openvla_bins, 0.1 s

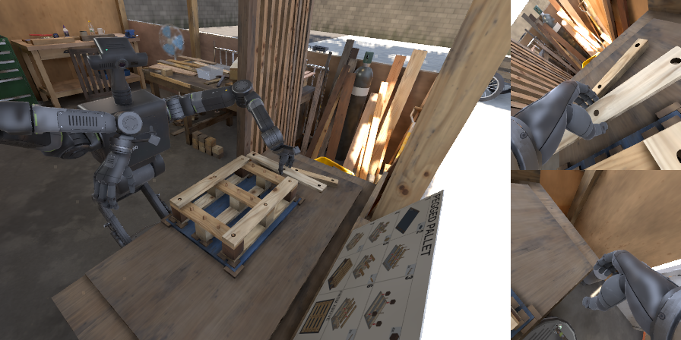R -400 81 741, -5 81 58, -27 55 -79, 62, tips 15 8 125, 21 85 126, 4 85 126, -12 85 122, -27 88 109. L 134 -5 1109, -5 81 58, -63 42 -65, 45, tips 16 -17 124, 21 -77 126, 4 -77 125, -13 -77 122, -28 -74 109. Base. Camera 726, 5 -81 -58

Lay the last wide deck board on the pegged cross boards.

128 128 128 128 128 128 166 128 128 128 128 128 128 128 128 128 128 128 128 128 128 128 124 120 116 128 136 134 79 128 128 128 128 128 128 128 128 128 128 128 128 128 128 128 128 128 128
